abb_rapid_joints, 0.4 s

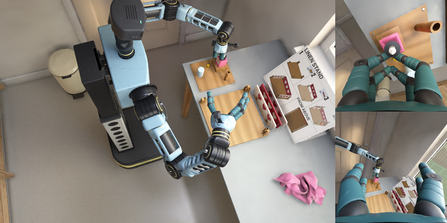R joints 16 52 52 116 -55 89 -132, 344 -333 539, 54 84 -7, 78 -47 42, 112, tips 19 -66 131, 19 66 131, -19 66 131, -19 -66 131. L joints 71 16 -74 68 -110 92 -67, 547 77 110, -1 0 -100, -43 -90 0, 7, tips 18 13 127, 19 -10 129, -19 -5 130, -19 4 130. Torso joints 741. Base. Camera -4 -662 1475, 12 34 -93, 95 -31 1
T_ROB_R: MoveAbsJ [16.1,52.0,52.5,116.3,-54.5,89.0,-131.7], vmax, fine, tool0;
T_ROB_R: g_MoveTo 111.7;
T_ROB_R: Set_thumb [18.6,-65.8,131.2];
T_ROB_R: Set_index [18.6,65.7,131.2];
T_ROB_R: Set_middle [-18.6,65.7,131.2];
T_ROB_R: Set_ring [-18.6,-65.7,131.2];
T_ROB_L: MoveAbsJ [71.1,16.2,-74.3,67.5,-110.3,92.3,-67.2], vmax, fine, tool0;
T_ROB_L: g_MoveTo 6.5;
T_ROB_L: Set_thumb [17.8,12.8,127.4];
T_ROB_L: Set_index [18.6,-9.9,128.6];
T_ROB_L: Set_middle [-18.6,-5.5,130.1];
T_ROB_L: Set_ring [-18.6,3.7,130.2];
Set_torso [741.0];
Set_base [0.0,0.0,0.0];

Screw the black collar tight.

T_ROB_R: MoveAbsJ [16.1,52.0,52.1,115.9,-54.6,89.0,-132.1], vmax, fine, tool0;
T_ROB_L: MoveAbsJ [71.6,15.2,-74.4,65.7,-110.4,91.7,-69.4], vmax, fine, tool0;
T_ROB_L: g_MoveTo 0.0;
T_ROB_L: Set_thumb [18.9,-6.5,117.1];
T_ROB_L: Set_index [18.6,22.4,104.5];
T_ROB_L: Set_middle [-18.6,32.5,99.1];
T_ROB_L: Set_ring [-18.6,-34.1,98.2];
Set_base [-0.2,0.0,0.0];
